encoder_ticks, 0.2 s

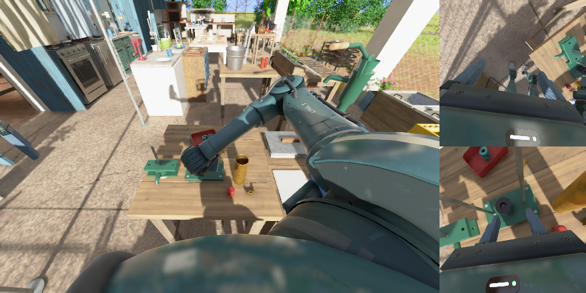R joints 89 40 -118 120 -135 89 136, 442 -223 112, 46 -38 -80, -70 -72 -5, 55. L joints 109 37 -98 76 104 -97 38, 541 232 329, 0 0 -100, 0 -100 0, 110. Torso joints 423. Base. Head -35 43. Camera 97 -47 575, 59 -42 -69, -58 -82 0
3062,2498,710,3416,509,3062,3595,55,3286,2473,928,2912,3229,949,2484,110,423,0,0,2048,1647,2542

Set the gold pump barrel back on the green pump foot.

3098,2609,779,3469,647,3050,3596,55,3286,2473,927,2913,3229,949,2484,110,423,0,0,2048,1648,2542
